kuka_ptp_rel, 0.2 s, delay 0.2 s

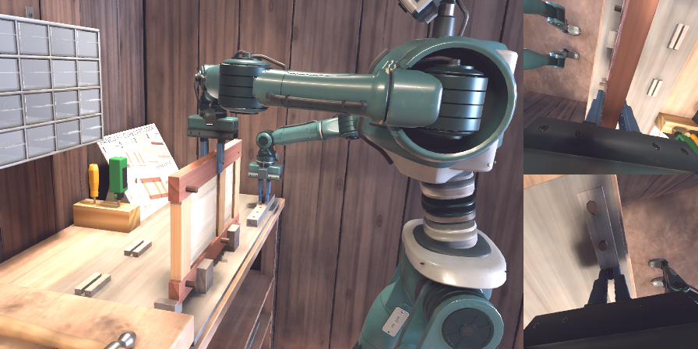R joints 39 58 -45 56 70 -75 -98, 452 -555 823, 0 -1 -100, -100 2 0, 12. L joints 91 -3 -91 64 91 -90 -24, 495 -74 1035, 0 0 -100, 100 -2 0, 24. Torso joints 466. Base. Camera 191 906 1279, 18 -95 -24, -98 -20 5

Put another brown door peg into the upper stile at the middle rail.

R: PTP_REL {A1 -4.30, A2 5.17, A3 2.15, A4 11.80, A5 1.35, A6 2.66, A7 6.27}
R: GRIP(0.0)
L: PTP_REL {A1 0.00, A2 -0.10, A3 0.00, A4 -0.17, A5 0.01, A6 -0.02, A7 -0.07}
L: GRIP(0.3)
